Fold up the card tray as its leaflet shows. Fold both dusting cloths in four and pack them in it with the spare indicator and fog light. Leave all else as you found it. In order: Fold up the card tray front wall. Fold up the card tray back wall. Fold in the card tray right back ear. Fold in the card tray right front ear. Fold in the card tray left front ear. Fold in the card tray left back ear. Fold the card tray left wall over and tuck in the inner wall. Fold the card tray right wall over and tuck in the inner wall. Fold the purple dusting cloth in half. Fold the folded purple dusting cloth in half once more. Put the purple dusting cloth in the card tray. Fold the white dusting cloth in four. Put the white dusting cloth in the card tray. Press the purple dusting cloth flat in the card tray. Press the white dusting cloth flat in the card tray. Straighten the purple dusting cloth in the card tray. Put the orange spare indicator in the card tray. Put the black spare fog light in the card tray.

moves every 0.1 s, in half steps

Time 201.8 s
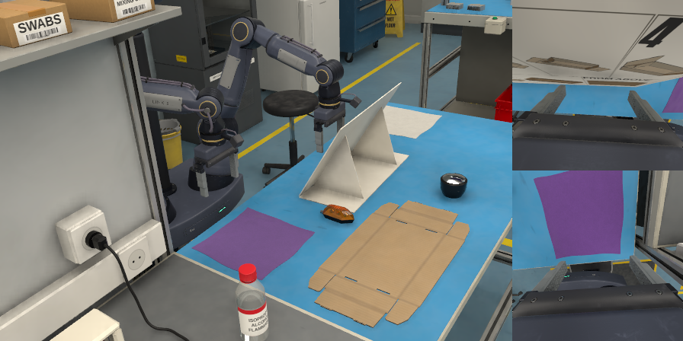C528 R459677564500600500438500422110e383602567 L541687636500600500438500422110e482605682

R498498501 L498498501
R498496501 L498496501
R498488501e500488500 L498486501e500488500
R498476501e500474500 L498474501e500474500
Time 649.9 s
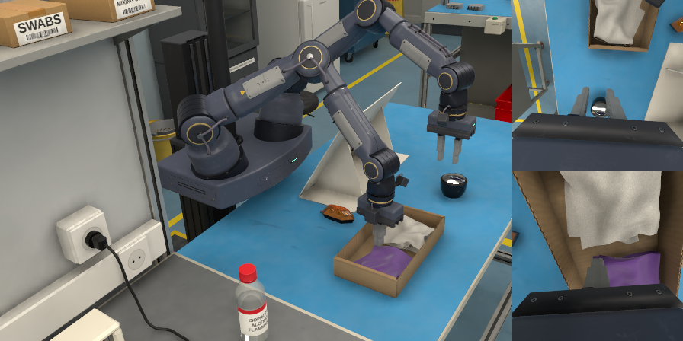C528 R561716542500600500570500429000e525604586 L612676574500600501421500562029e572588635

R501500502
hold
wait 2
R498498501
R499500503
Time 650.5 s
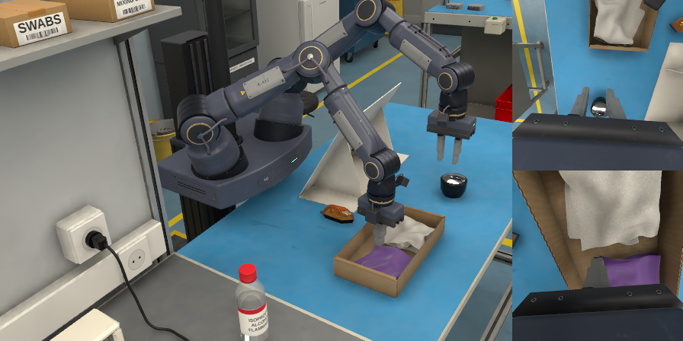C528 R561717542500600500570500429000e525604586 L612676574500600501421500562029e572588635

hold
R501502504
R501502504
R501502504
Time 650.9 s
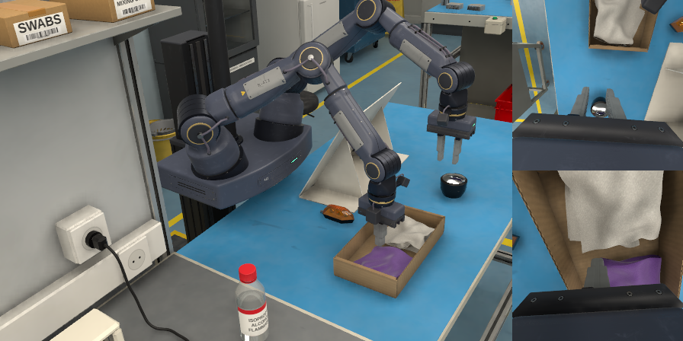C528 R562717543500600500570500429000e525604587 L612676574500600501421500562029e572588635

R501502504
R502502506
R502504506
R503504503
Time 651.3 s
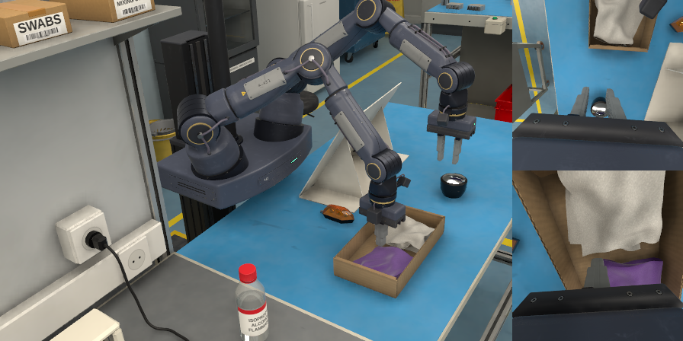C528 R563718544500600500570500429000e525605587 L612676574500600501421500562029e572588635

R503502503
R501502504
R501502504
hold
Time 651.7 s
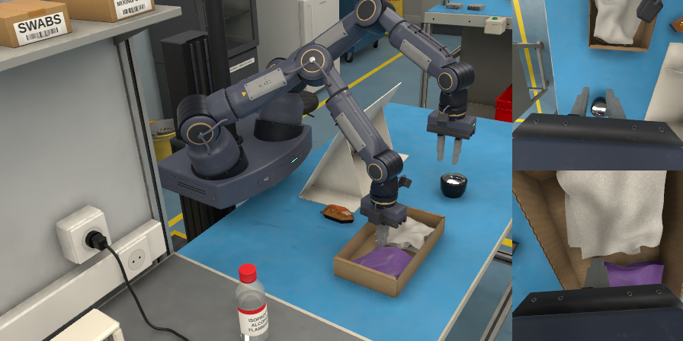C528 R564719545500600500570500429000e526606588 L612676574500600501421500562029e572588635

hold
hold
R498496501 L492500496
R498492501 L485504494498500501497
R497486499 L475512489497502503500
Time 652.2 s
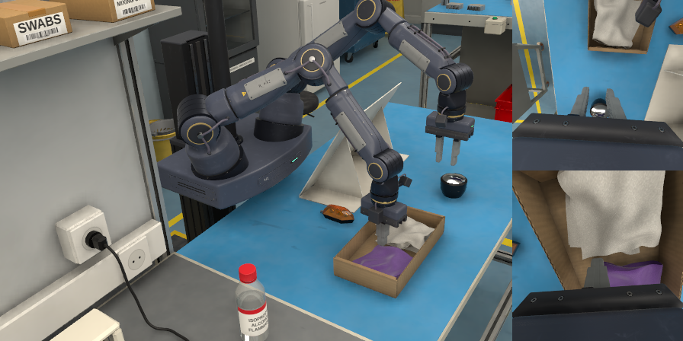C528 R564718545500600500570500429000e526606588 L611677573499600500421500562029e572588635

R497482499 L468516486495504504500
R495478498504500499500 L457522479493504504496
R490478495508500497500 L452524476493504504492
R482482491512500498500 L449526475493504504500
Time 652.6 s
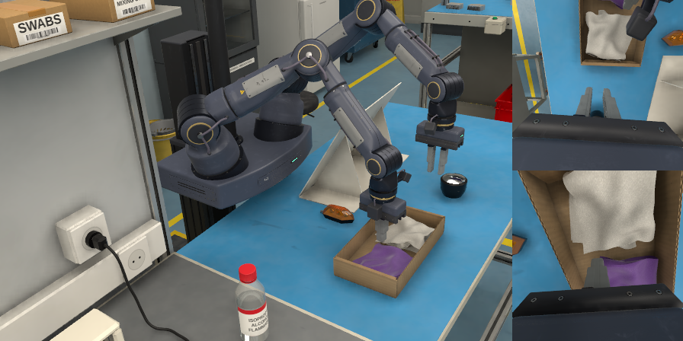C528 R563714544501600503570502429000e524603586 L602682569496600495423500564018e572588635

R480490490515500499500 L449526475493502504496
R479492488515502499500 L450526477491502505500
R477492489514502497500e490486451 L452526476491504505496
R477492489516500497500 L452526476493504504500
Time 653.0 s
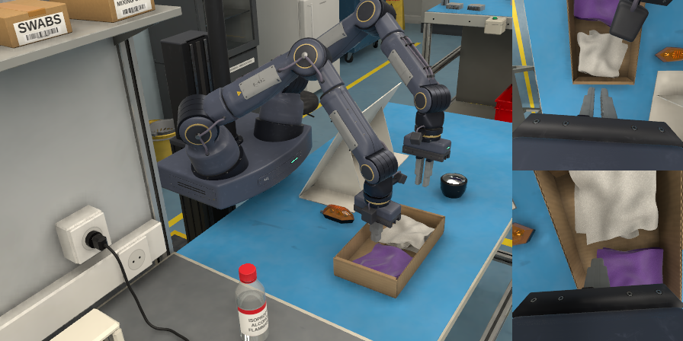C528 R558712541502599514570509429000e522599578 L592688564492599490425501566010e572589633

R478492486516500499500 L452526476493504504500
R479492488515500499500 L452526476493504504500
R479490488515502499500 L452526478491504505496
R478492491516502499500 L450524477491504505500
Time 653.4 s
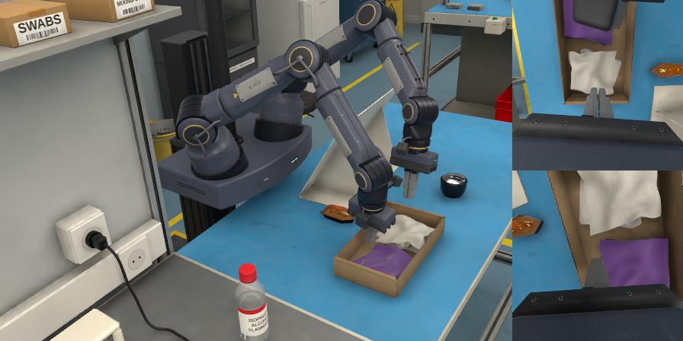C528 R554711539503597525569516430000e520597569 L582694559488598485427502568002e572591630

R479492488516500497500 L452526476493504504495
R479490488514500497500 L453526474495502504500
R477492489515500499500 L457526472496502501500
R478496486513500500500 L460526469
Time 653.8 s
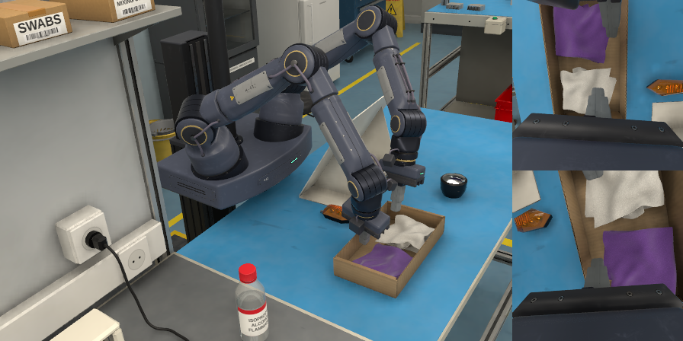C528 R550709536504593536570523432000e518597560 L573699553486597482428503569000e571594626

R478500486510500499500 L461528467498500501500
R478504486 L461528465
R480506486 L463526466
R483508487 L467524471
